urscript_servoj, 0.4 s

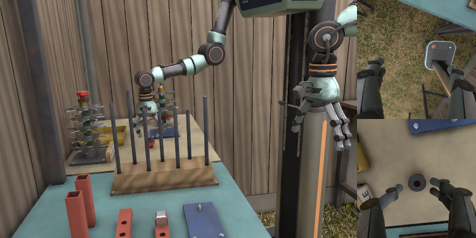R joints 15 2 66 2 -80 -161, 487 -252 62, 0 0 -100, -94 34 0, 55, tips 0 -37 145, 12 35 146, -12 36 146. L joints -53 69 131 39 -62 134, 203 363 188, 0 0 -100, 0 -100 0, 126, tips 0 75 145, 12 -74 147, -12 -74 147. Torso joints 932. Base. Camera 755 866 422, -33 -91 -25, -93 36 -5
servoj([0.2551, 0.0326, 1.1491, 0.0333, -1.4047, -2.8072]) # right
rq_move(144) # right
set_thumb([0.000, -0.037, 0.145]) # right
set_index([0.012, 0.035, 0.146]) # right
set_middle([-0.012, 0.036, 0.146]) # right
servoj([-0.9325, 1.2023, 2.2929, 0.6797, -1.0892, 2.3393]) # left
rq_move(0) # left
set_thumb([0.000, 0.075, 0.145]) # left
set_index([0.012, -0.074, 0.147]) # left
set_middle([-0.012, -0.074, 0.147]) # left
set_torso([0.932])
set_base([0.000, 0.000, 0.0000])

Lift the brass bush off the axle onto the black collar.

servoj([0.2339, 0.0416, 1.2260, 0.0421, -1.4606, -2.8078]) # right
rq_move(156) # right
set_thumb([0.000, -0.033, 0.145]) # right
set_index([0.012, 0.033, 0.146]) # right
set_middle([-0.012, 0.033, 0.146]) # right
servoj([-0.9336, 1.2029, 2.2935, 0.6786, -1.0884, 2.3407]) # left
set_base([0.000, 0.000, 0.0002])
